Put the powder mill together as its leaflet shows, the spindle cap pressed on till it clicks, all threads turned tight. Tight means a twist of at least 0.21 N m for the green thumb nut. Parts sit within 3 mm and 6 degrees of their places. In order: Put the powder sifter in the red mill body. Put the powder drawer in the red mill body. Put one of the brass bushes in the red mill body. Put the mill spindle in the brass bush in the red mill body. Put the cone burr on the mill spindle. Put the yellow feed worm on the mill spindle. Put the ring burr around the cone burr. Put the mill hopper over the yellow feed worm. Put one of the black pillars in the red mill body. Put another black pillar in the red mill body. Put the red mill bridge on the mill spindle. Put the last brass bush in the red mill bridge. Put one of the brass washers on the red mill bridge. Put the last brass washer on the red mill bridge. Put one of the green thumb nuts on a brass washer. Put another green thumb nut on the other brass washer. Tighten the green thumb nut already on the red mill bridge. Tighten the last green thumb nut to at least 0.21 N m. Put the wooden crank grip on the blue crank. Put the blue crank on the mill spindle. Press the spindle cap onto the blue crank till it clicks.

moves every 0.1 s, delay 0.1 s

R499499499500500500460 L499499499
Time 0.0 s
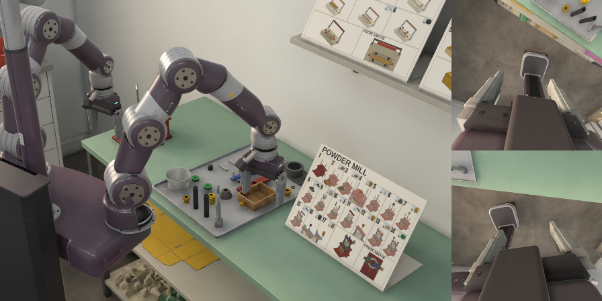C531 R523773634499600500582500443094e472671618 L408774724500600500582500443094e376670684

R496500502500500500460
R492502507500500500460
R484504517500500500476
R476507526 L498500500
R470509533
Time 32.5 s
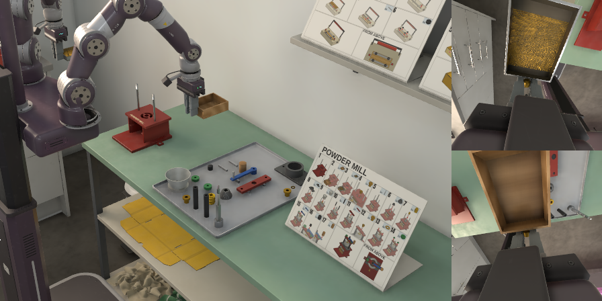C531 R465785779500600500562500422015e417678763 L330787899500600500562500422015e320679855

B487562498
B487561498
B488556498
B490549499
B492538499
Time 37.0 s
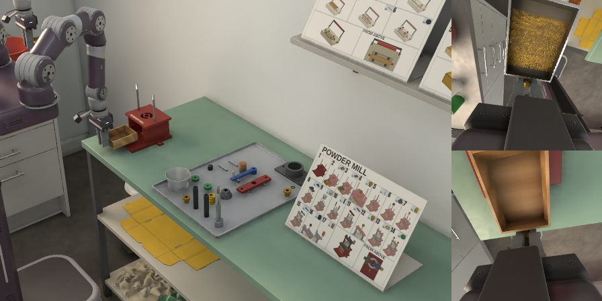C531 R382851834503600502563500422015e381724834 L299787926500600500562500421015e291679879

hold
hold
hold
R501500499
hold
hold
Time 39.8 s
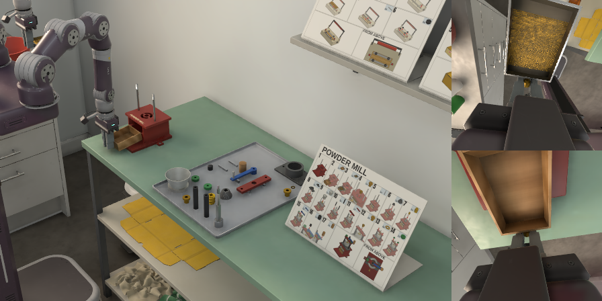C531 R386856838499600498563500422015e384730834 L299787926500600500562500421015e291679879

R504500502
R505500504500500500500
R507500505
R508500506
R501500500500500500500
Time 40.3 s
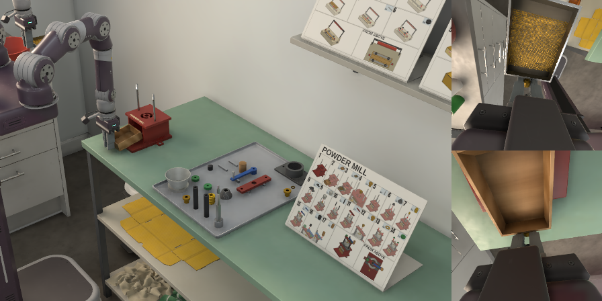C531 R386857838498600498563499422015e385730835 L298787926500600500562500421015e291679879

hold
hold
hold
hold
hold
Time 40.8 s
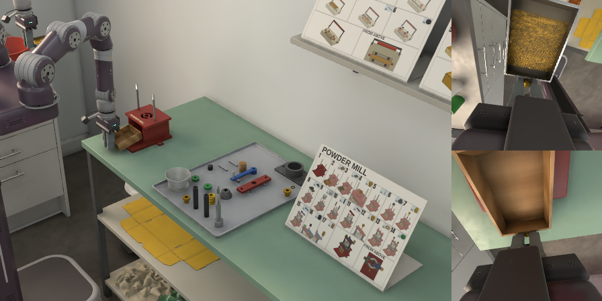C531 R386857838498600497563499422015e385730835 L299787926500600500562500421015e291679879

R498499498
R495498496
R494498494
R494498493
hold
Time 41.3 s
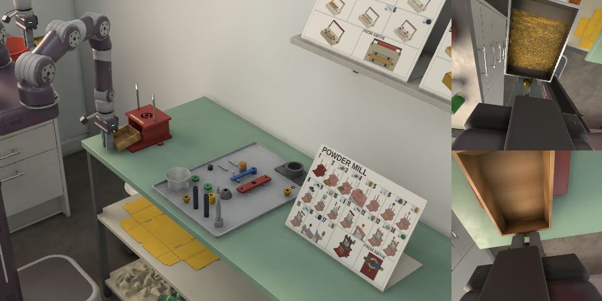C531 R385856837498600498563499422015e384729835 L299787926500600500562500421015e291679879

hold
R500499499
hold
hold
hold
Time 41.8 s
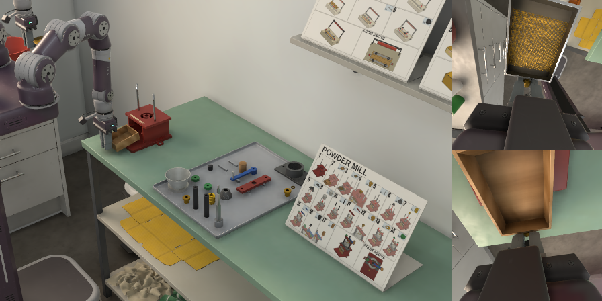C531 R384856836498600497563499422015e384729835 L299787926500600500562500421015e291679879

hold
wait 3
Re497500496 Le500499500
Re495500492
Re496500494
Re498500496
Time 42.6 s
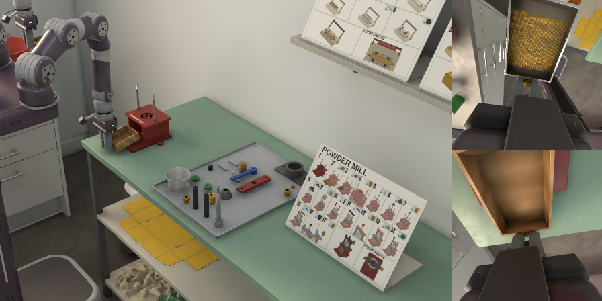C531 R384856836498600497563499422015e383729834 L299787926500600500562500421015e291679879

Re498499497
Re499499498
Re499500498
Re499499498
Re500499500
R499499499e500499500
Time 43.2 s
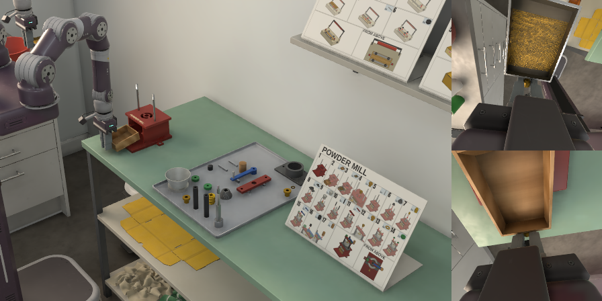C531 R384856836498600497563499422015e382729833 L299787926500600500562500421015e291679879

Re498501495
Re498501495
Re498500495
Re499500495
Re498501495
Re501500500
Re498501495
